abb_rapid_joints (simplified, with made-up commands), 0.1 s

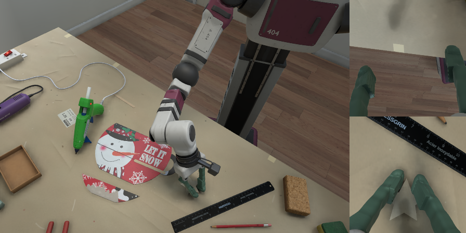R joints 35 20 58 -137 77 -55, 564 -169 17, 29 38 -88, 79 -61 0, 14. L joints 47 42 49 -147 103 167, 533 382 102, 0 0 -100, 0 -100 0, 100. Torso joints 752. Camera 849 -212 710, -61 -10 -79, -24 97 6
T_ROB_R: MoveAbsJ [35.2,20.2,58.2,-137.1,76.8,-55.1], v10, fine, tool0;
T_ROB_R: g_MoveTo 13.5;
T_ROB_L: MoveAbsJ [47.4,41.6,49.1,-146.6,103.1,167.2], v10, fine, tool0;
T_ROB_L: g_MoveTo 100.0;
Set_torso [752.4];

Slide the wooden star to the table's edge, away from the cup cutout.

T_ROB_R: MoveAbsJ [31.5,20.4,65.3,-141.5,77.6,-44.3], v300, fine, tool0;
T_ROB_L: MoveAbsJ [47.2,41.6,49.8,-146.6,103.5,167.6], v30, fine, tool0;
